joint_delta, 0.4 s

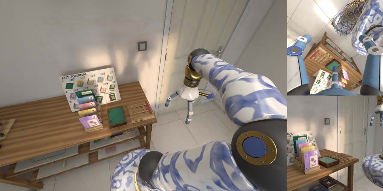R joints -16 -29 -64 115 -24 85 -126, 152 -274 1160, -5 8 -100, 9 99 7, 133, tips 0 -75 147, 65 37 147, -65 37 147. Torso joints 573. Base. Camera 3 98 1601, 55 -46 -70, -65 -76 0

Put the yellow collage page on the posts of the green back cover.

R199628203459652513596471t500512500i485491500m515491500 B500500500
